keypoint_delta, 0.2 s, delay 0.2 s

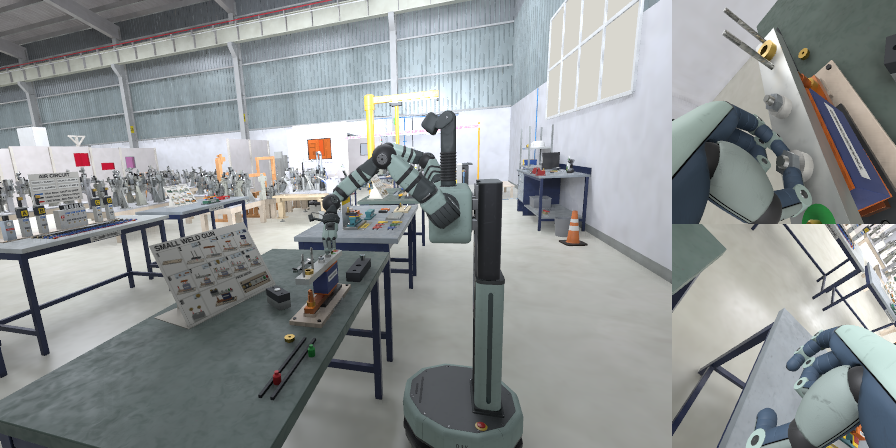R 153 204 2004, 0 100 0, -88 0 48, 26, tips 13 13 91, 13 66 91, 5 37 62, -8 34 55. L -49 354 1246, -1 100 0, 7 0 100, 4, tips 14 -27 90, 15 -51 91, 5 -36 56, -8 -34 49. Base. Camera 518, -1 19 98, 100 6 0

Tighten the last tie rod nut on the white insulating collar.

R500500500505500498497500502t500500500i500500500m500500500r500500500 L500500498512499491490499509t501489495i502511494m500499497r500498497 B500500500
